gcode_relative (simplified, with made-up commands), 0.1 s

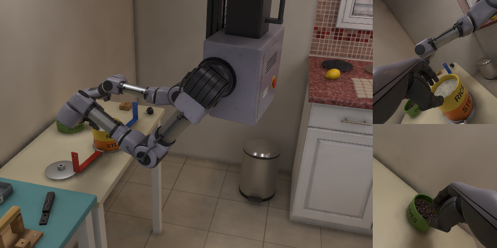R 762 -103 90, 34 11 -93, 89 29 36, 22, tips 15 28 124, 22 65 125, 5 66 125, -11 40 66, -27 38 60. L 569 33 147, 5 -48 -88, -23 85 -47, 36, tips 15 -22 124, 23 -73 125, 5 -72 125, -11 -40 66, -27 -38 59. Base. Camera -355 1205 932, 37 -80 -48, -90 -43 2

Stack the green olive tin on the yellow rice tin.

T1 G91 G1 X0.0 Y-0.4 Z-0.2 A0.0 B0.0 C0.0 S22.3
T2 G91 G1 X4.7 Y13.9 Z4.7 A0.5 B2.8 C3.1 S41.7
T2 M100 (middle) 0.0 -1.1 0.0
